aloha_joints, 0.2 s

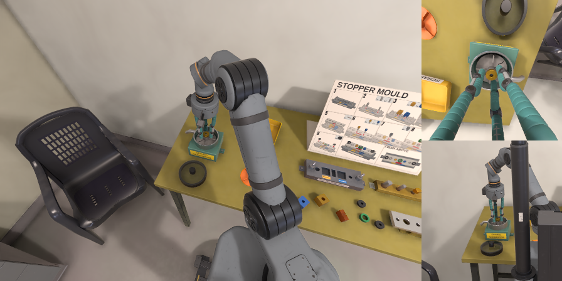R joints -38 -2 37 87 -18 66 -29, 503 363 948, 0 0 -100, -78 63 0, 33. Torso joints 760. Base. Camera 11 190 1586, 58 18 -80, 29 -96 0
[-0.662, -0.033, 0.653, 1.511, -0.312, 1.145, -0.505, 0.26, 0.760, 0.000, 0.000, 0.000]

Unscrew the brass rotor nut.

[-0.721, 0.047, 0.653, 1.511, -0.313, 1.146, -0.038, 0.26, 0.760, 0.000, 0.000, 0.000]
